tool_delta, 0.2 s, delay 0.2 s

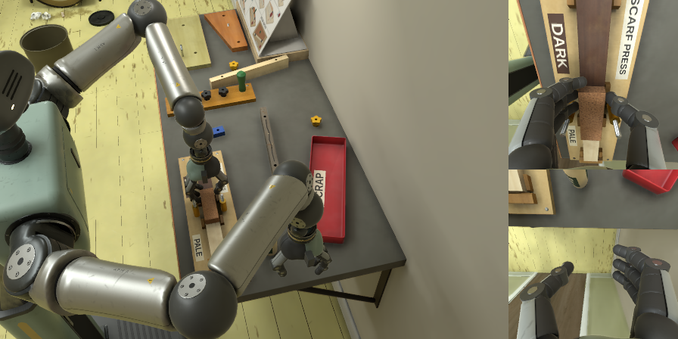R 59 972 533, -1 100 2, 95 0 30, 60, tips 0 -39 145, 23 38 147, 0 38 147, -23 38 147. L -185 1073 838, -2 100 -1, 99 2 16, 39, tips 0 27 145, 23 -18 145, 0 -30 147, -23 -28 146. Base. Camera 1132, -4 76 65, 100 5 0

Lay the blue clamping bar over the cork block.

R500500500500500500501t500499500m500500500r500500500 L501500478500500501514t500509500i500486502m500495500r500494500 B500500500
